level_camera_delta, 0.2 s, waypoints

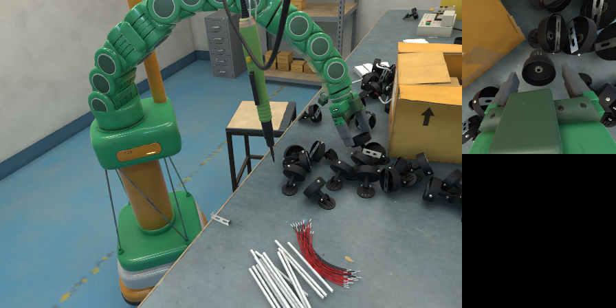R 318 608 933, 33 88 -34, -72 0 -70, 88. Camera 663, -7 56 83, 99 12 0

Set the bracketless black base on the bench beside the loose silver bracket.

R508518492500500499500
